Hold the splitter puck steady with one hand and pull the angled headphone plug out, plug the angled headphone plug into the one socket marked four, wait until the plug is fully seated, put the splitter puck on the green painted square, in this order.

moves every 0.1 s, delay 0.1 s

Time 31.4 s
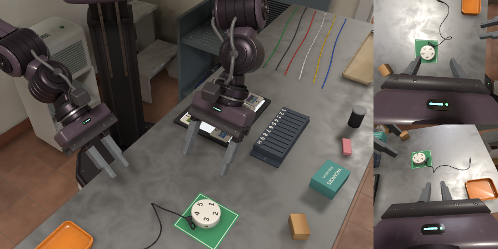C543 R463638363558567454438500421024e359569431 L504632363471587461421500561075e536554465

hold
hold
hold
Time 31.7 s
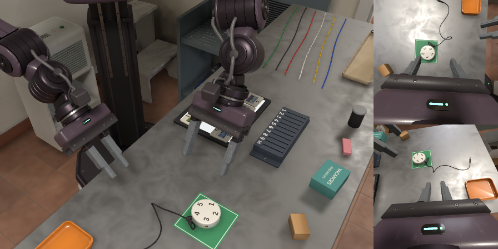C543 R463638363558567454438500421024e359569431 L504632363471587461421500561075e536554465

done
